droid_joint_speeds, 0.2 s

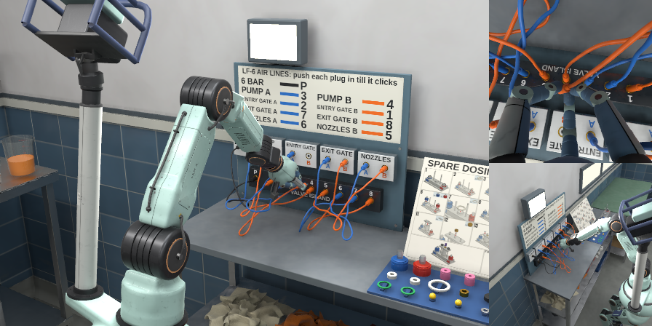R joints -16 21 103 -102 11 37, 636 141 999, 75 5 -66, 15 96 24, 6, tips 0 -22 145, 5 2 147, -4 0 146. Torso joints 230. Base. Camera -728 -995 1677, 67 67 -32, 70 -71 -3

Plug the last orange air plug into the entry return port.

[0.04, -0.04, -0.18, 2.54, -0.06, -2.68, 0.82, 0.000, 0.000, 0.000, 0.000, 0.000, 0.000, 0.000, 0.000, 0.000, 0.000, 0.000, 0.000, 0.00]
